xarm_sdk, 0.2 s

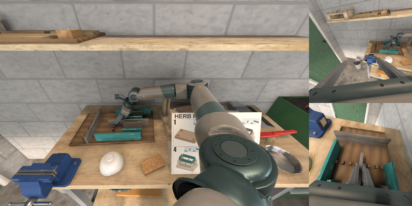R 690 -329 930, 42 39 -82, 69 -72 1, 11. L 332 328 1397, 76 -34 -55, -42 -91 -2, 128. Base. Head -49 35. Camera 112 -66 1491, 54 -62 -57, -75 -66 0
right.set_servo_cartesian([689.6, -329.0, 930.3, 179.6, -35.2, 43.9])
right.set_gripper_position(74)
left.set_servo_cartesian([331.7, 328.4, 1396.7, -178.0, -56.5, -26.6])
left.set_gripper_position(850)
base.move(0.0, 0.0, 0.0)
head.move(-48.7, 35.0)

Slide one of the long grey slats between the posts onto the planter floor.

right.set_servo_cartesian([689.9, -329.6, 937.3, 179.6, -35.2, 43.9])
right.set_gripper_position(0)
left.set_servo_cartesian([331.5, 328.5, 1396.7, -178.0, -56.6, -26.5])
base.move(0.0, -0.1, 0.0)
head.move(-48.5, 35.0)
